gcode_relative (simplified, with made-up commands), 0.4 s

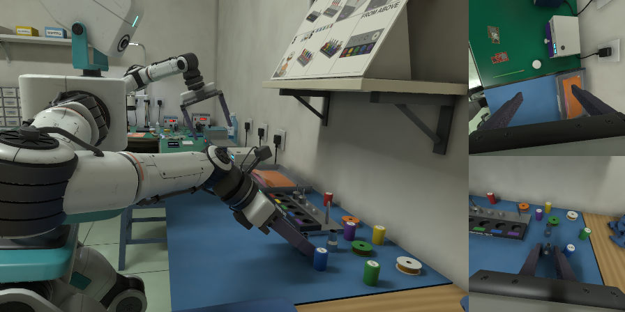R 465 -402 23, 76 -11 -64, -14 -99 0, 34. L 464 221 169, 37 -5 -93, 92 -13 37, 128. Base. Camera 111 -880 326, 37 91 -21, 93 -37 4

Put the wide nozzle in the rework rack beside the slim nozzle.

T1 G91 G1 X1.9 Y0.1 Z-1.1 A0.0 B0.0 C0.0 S27.9
